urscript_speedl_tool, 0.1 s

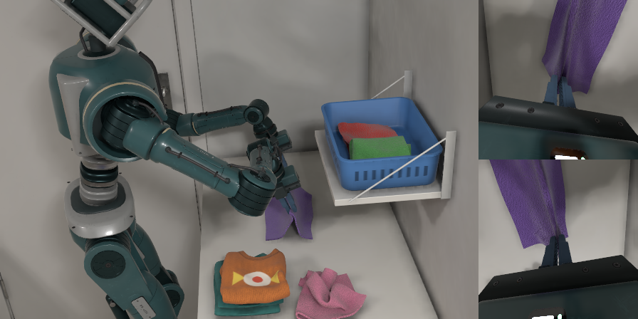R 65 996 1532, 34 93 13, 94 -34 1, 5. L 59 997 1730, 34 93 -11, -94 34 -1, 6. Base. Camera 1845, -4 48 88, 100 8 0

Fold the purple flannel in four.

speedl(in_tool([0.007, 0.105, -0.076, -0.38, 0.03, -0.19]), a=5) # right
rq_move(255) # right
speedl(in_tool([0.008, -0.079, -0.097, 0.43, -0.09, -0.07]), a=5) # left
rq_move(244) # left
set_base([0.000, 0.000, 0.00])
